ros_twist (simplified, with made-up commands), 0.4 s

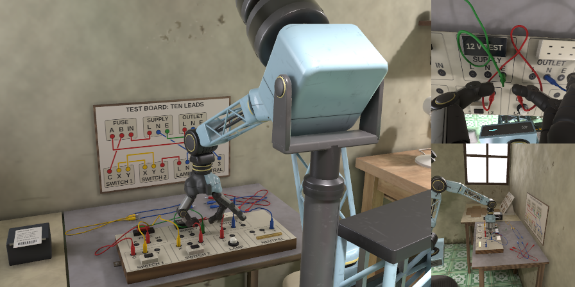R 610 19 896, -3 0 -100, -19 -98 1, 32, tips 0 -29 157, 30 124 157, 0 27 160, -30 124 157. Camera -469 645 1519, 82 -51 -27, -53 -85 0

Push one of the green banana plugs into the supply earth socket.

twist: {linear: {x: -0.034, y: 0.007, z: 0.062}, angular: {x: 0.00, y: 0.00, z: 0.00}}
gripper: {position: 0.061}
thumb: {thumb_x: 0.000, thumb_y: -0.028, thumb_z: 0.020}
index: {index_x: 0.000, index_y: 0.000, index_z: 0.000}
middle: {middle_x: 0.000, middle_y: 0.016, middle_z: 0.011}
ring: {ring_x: 0.000, ring_y: 0.000, ring_z: 0.000}
